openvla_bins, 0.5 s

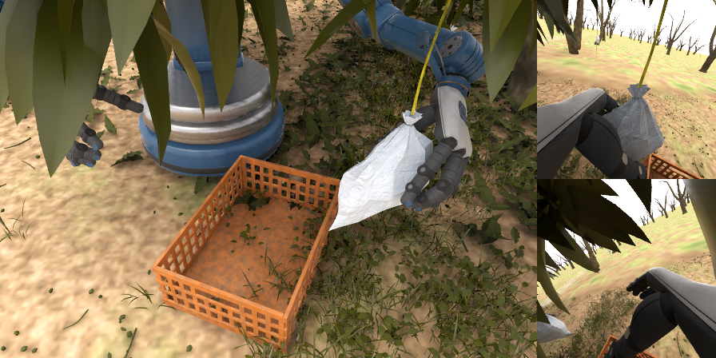R -306 -109 752, 87 48 14, -20 59 -78, 136, tips 21 -15 175, 30 148 177, 6 149 178, -18 150 173, -40 147 146. L 240 -12 726, -68 66 32, -26 -63 73, 116, tips 22 0 177, 29 -140 179, 6 -134 178, -18 -134 173, -39 -137 151. Camera 956, -1 -76 -64

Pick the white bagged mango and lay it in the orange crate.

128 128 128 128 128 128 255 128 128 128 128 128 128 128 128 128 128 128 128 128 128 128 127 128 128 128 128 128 195 128 122 128 128 128 128 128 134 128 128 134 128 128 133 130
